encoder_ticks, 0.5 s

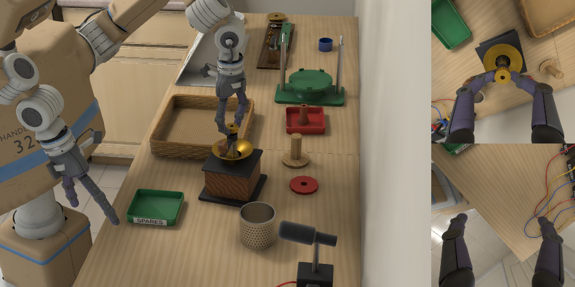R joints 150 22 -120 128 -50 23 -150, 349 -150 200, 27 11 -96, 94 -26 24, 126, tips 0 -74 146, 0 74 147. L joints 139 24 -133 94 -68 41 56, 420 274 185, 0 0 -100, 10 100 0, 23, tips 0 19 145, 0 -20 146. Torso joints 500. Base. Camera 1130 -925 1025, -45 71 -54, 86 52 -3
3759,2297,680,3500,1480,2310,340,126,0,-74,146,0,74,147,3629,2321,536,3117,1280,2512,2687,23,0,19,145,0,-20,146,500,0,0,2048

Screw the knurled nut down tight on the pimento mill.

3760,2298,681,3500,1480,2310,341,126,0,-74,146,0,74,147,3633,2320,531,3121,1286,2514,1959,8,0,2,138,0,6,135,499,0,0,2048
